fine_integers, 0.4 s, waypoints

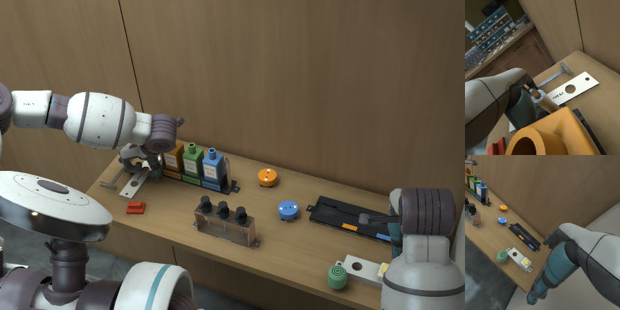R 357 -645 281, 1 0 -100, 100 0 1, 119, tips 21 -14 152, 30 130 154, 6 130 155. L 731 82 -1, 0 0 -100, -21 -98 0, 21, tips 24 -29 133, 25 -87 134, 9 -54 88. Camera -487 -535 1301, 70 19 -68, 20 -98 -7
35721,-64458,28147,22174,22198,85,11900,2130,-1361,15190,2995,12960,15360,575,13026,15451,73064,8243,-106,-31223,3329,-57,2096,2434,-2911,13289,2517,-8703,13441,855,-5391,8768

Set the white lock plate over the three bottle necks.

35715,-64428,28165,22209,22221,4,11900,2124,-1353,15192,2996,12954,15362,572,13023,15453,73063,8247,294,-31215,3479,95,1726,2434,-3075,13214,2518,-8407,13438,854,-5426,8642
